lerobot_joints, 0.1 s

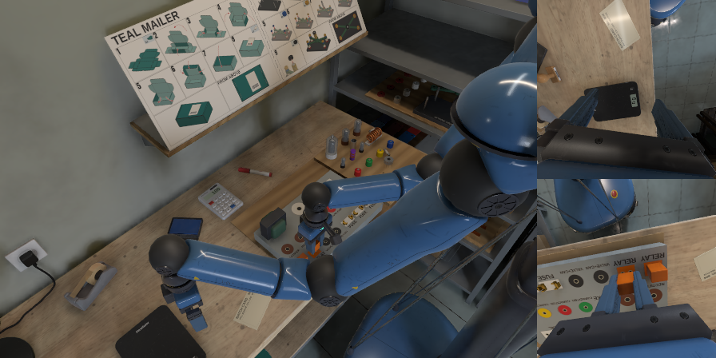R joints -46 17 77 0 -94 56, 401 118 908, 0 0 -100, 17 99 0, 26. L joints 33 27 86 0 -114 26, 501 495 1046, 0 0 -100, -86 50 0, 94. Torso joints 816. Base. Camera 85 670 1880, 44 -52 -73, -80 -59 -7
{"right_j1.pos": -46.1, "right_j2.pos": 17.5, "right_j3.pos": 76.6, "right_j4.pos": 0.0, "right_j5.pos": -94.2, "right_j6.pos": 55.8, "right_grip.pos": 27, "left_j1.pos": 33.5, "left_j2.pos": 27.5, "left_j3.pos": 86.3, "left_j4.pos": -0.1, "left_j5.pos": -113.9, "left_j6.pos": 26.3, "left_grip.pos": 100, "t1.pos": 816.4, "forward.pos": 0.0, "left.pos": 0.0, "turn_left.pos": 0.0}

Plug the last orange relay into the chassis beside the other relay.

{"right_j1.pos": -46.1, "right_j2.pos": 17.6, "right_j3.pos": 75.1, "right_j4.pos": 0.0, "right_j5.pos": -92.8, "right_j6.pos": 55.8, "right_grip.pos": 0, "left_j1.pos": 33.5, "left_j2.pos": 27.4, "left_j3.pos": 86.3, "left_j4.pos": -0.1, "left_j5.pos": -113.9, "left_j6.pos": 26.3, "left_grip.pos": 100, "t1.pos": 816.4, "forward.pos": 0.0, "left.pos": 0.0, "turn_left.pos": 0.0}
